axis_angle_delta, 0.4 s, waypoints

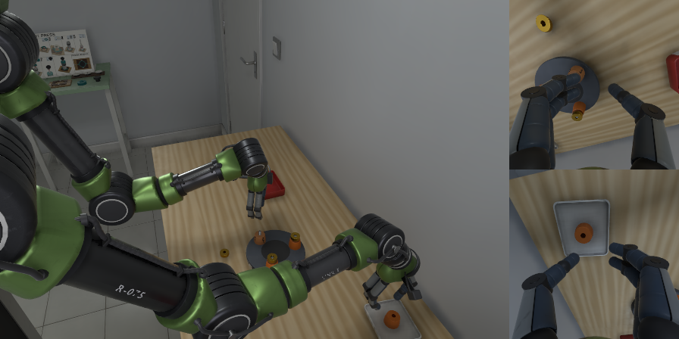R 701 -232 81, -1 0 -100, -97 24 1, 43, tips 0 -30 145, 12 30 146, -12 29 147. L 569 165 111, -2 -4 -100, 69 72 -4, 40, tips 0 30 146, 12 -28 146, -12 -28 146. Base. Camera 204 -535 817, 37 73 -58, 89 -46 -2

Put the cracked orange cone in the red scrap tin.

right position: 1.4 -2.1 -1.4; rotation: -0.02 -0.29 -0.96 3.0; gripper: 4.2; thumb: 0.0 0.0 0.0; index: 0.0 0.0 0.0; middle: 0.0 0.0 0.0
left position: -1.8 -4.0 -2.1; rotation: 0.16 -0.09 -0.98 12.5; gripper: 4.1; thumb: 0.0 0.1 0.0; index: 0.0 0.0 0.0; middle: 0.0 0.0 0.0
base: 0.0 0.0 0.0
